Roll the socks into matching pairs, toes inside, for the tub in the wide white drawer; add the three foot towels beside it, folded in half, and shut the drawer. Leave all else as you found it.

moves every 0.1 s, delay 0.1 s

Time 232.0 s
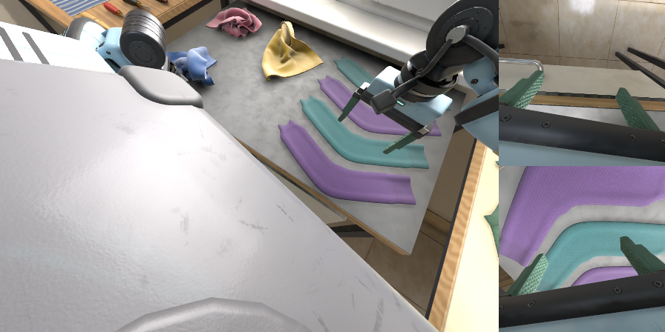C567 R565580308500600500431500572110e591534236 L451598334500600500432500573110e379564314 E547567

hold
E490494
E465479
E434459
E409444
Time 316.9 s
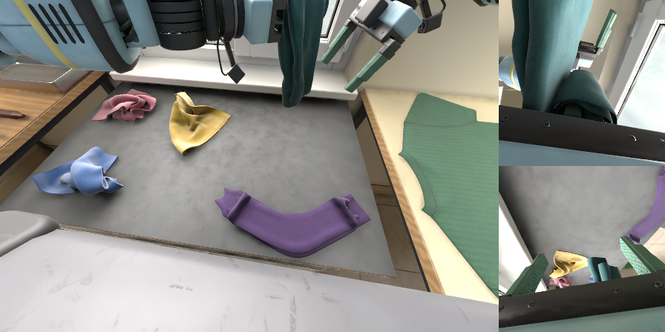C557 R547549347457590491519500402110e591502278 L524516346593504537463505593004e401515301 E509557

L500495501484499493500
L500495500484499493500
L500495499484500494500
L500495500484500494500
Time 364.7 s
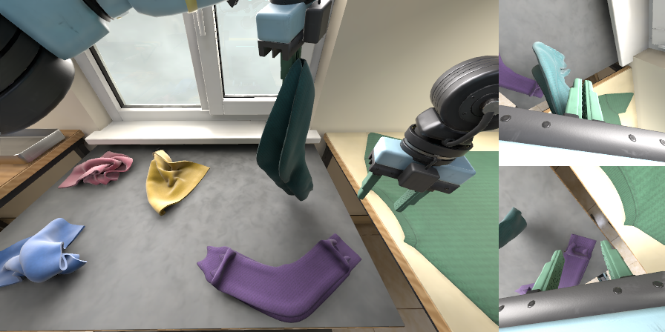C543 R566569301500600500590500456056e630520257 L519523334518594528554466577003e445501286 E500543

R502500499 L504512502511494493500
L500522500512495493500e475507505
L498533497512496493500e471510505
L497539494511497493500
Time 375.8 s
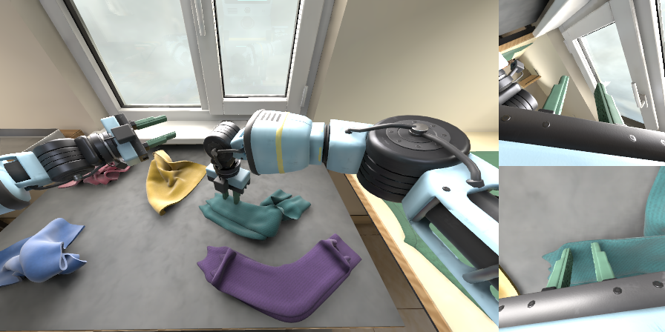C543 R484605328500600500589500455029e553535296 L444551353574500567448437557040e362540252 E500543

R502503503
hold
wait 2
R500501500
R500502500
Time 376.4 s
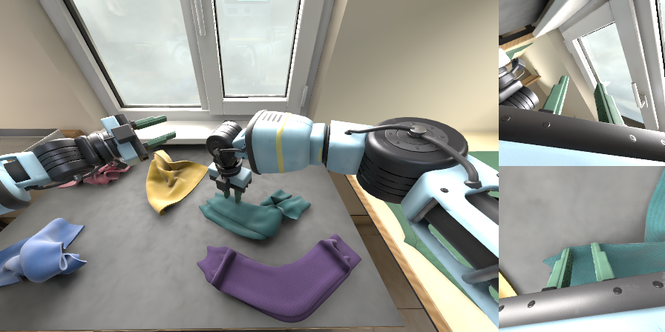C543 R485606329500600500589500455029e553536296 L444551353574500567448437557040e362540252 E500543

R500503500
R500503500
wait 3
R500502500500500500496
hold
R500502500500500500497
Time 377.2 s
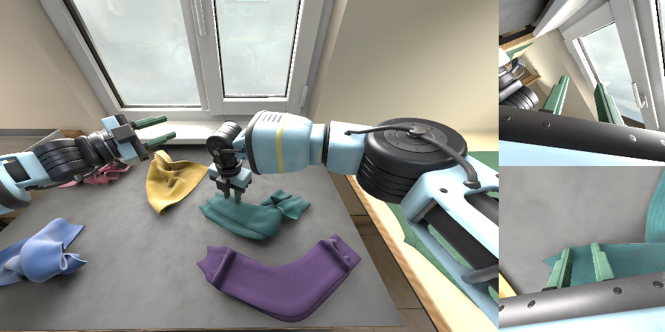C543 R485606330500600500589500455025e553536296 L444551353574500567448437557040e362540252 E500543

hold
R500503500500500500497
R500502500
hold
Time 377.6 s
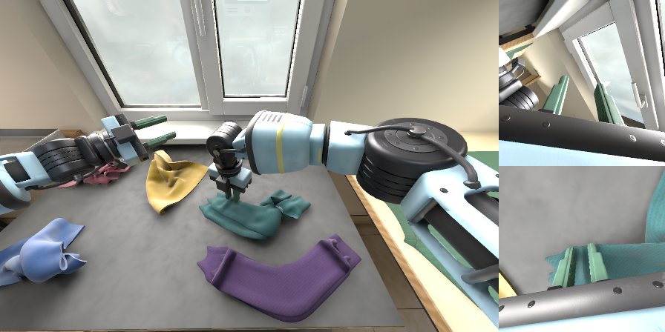C543 R485606330500600500589500455019e553536296 L444551353574500567448437557040e362540252 E500543

hold
R500502500500500500495
hold
R500503500
hold
R500502500
hold
hold
hold
hold
hold
hold
hold
hold
hold
R500503500
hold
R500502500
hold
hold
hold
hold
hold
hold
hold
hold
R500503500
hold
R500502500
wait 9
R500503500
hold
R500502500
hold
hold
hold
hold
hold
hold
hold
R500503500
hold
R500502500
R500502500500500499493
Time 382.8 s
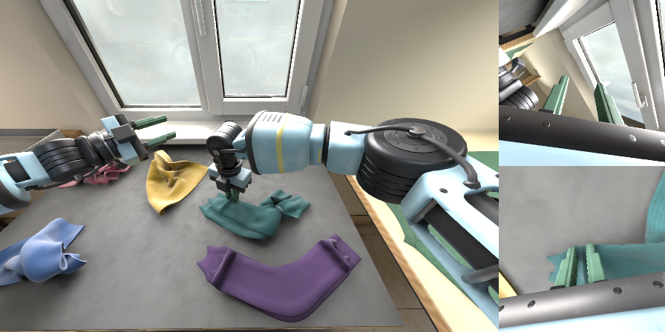C543 R485606330500600500589500455014e553536296 L444551353574500567448437557040e362540252 E500543

R500502500500500499493
R500502500500500500495
hold
hold
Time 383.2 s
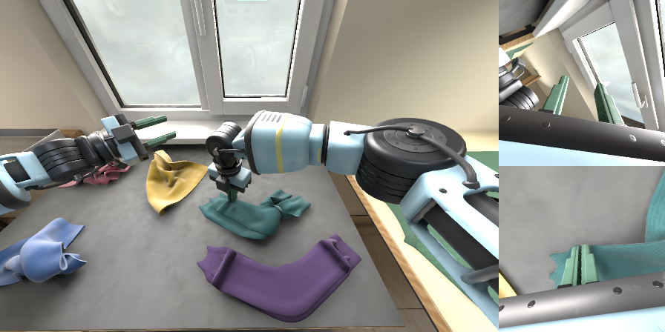C543 R485606330500600500589500455002e553536296 L444551353574500567448437557040e362540252 E500543

R500503500
hold
hold
R501502500
hold
hold
R500503500
hold
R500502500
hold
hold
hold
hold
hold
hold
R500503500
hold
R500502500
hold
hold
hold
hold
hold
hold
hold
R500503500
hold
R500502500
hold
hold
hold
hold
hold
hold
hold
hold
hold
R500503500
hold
R500502500
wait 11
R500498500
R500496499
R499494497
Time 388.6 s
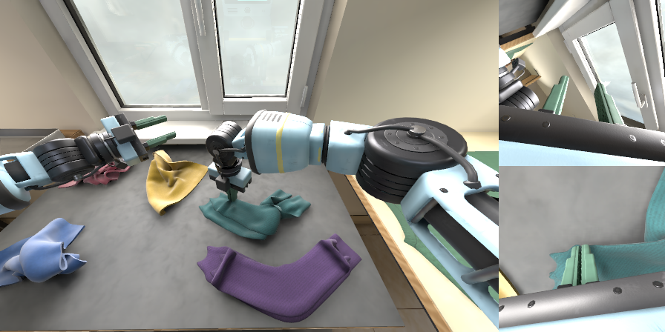C543 R485605329500600500589500455002e553536296 L444551352574500567448437557040e362540252 E500543

R497494495
R495495491
R493498487
R495502490
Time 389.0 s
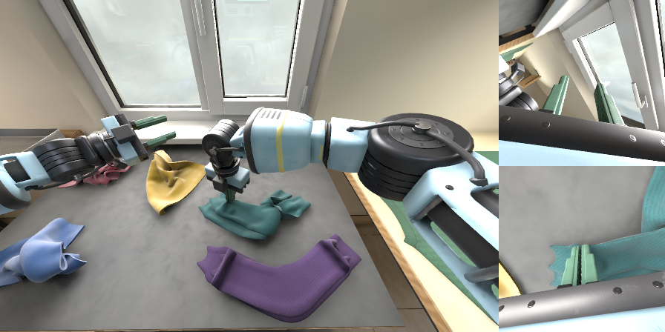C543 R483603326500600500589500455002e553534295 L444551353574500567448437557040e362540252 E500543

R498505496
hold
R500502500
hold
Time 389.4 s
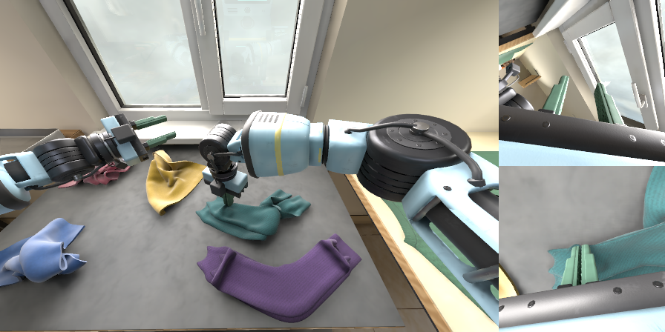C543 R482605324500600500589500455002e552535295 L444551353574500567448437557040e362540252 E500543

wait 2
R500499500
R501495500
R502490500
R503485501
R503481501
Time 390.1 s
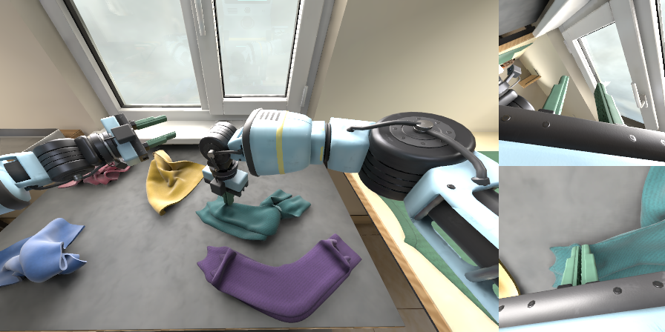C543 R483603324500600500589500455002e553534295 L444551353574500567448437557040e362540252 E500543

R502480500
R501479498500499500500
R499478494500495500500
R497478490500492500500
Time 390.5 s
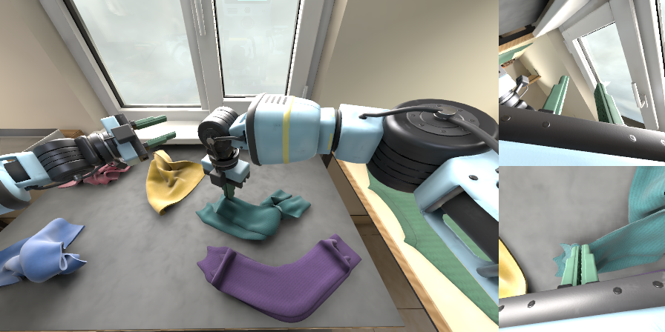C543 R484594324500600500589500455002e555529295 L444551353574500567448437557040e362540252 E500543

R495480485500490500500
R494484480500490500500
R492490478500492500500
R491497478499495500500
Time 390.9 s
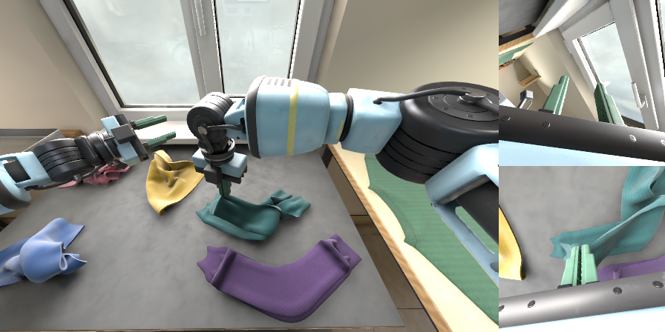C543 R482585318500600500595500468002e555524295 L444551353574500567448437557040e362540252 E500543

R489505479499497500500
R488510482
R493515492
R499517503
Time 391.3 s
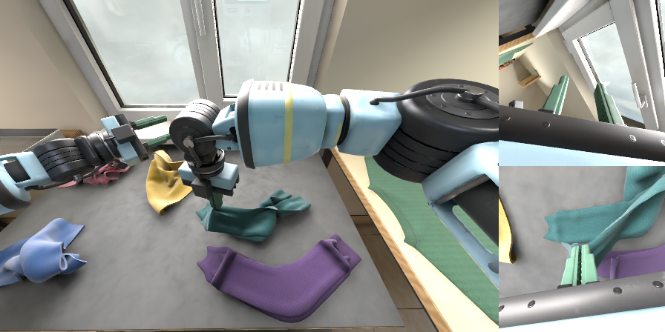C543 R477586309500600500596500473002e553524294 L444551353574500567448437557040e362540252 E500543

R502519512
R503520517
R504520517
R505518516
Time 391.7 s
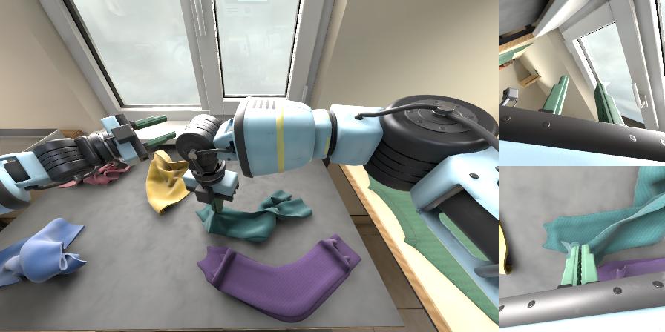C543 R478595313500600499596500473002e552529295 L444551353574500567448437557040e362540252 E500543

R506516514
R506514513
R505511511
R504507508
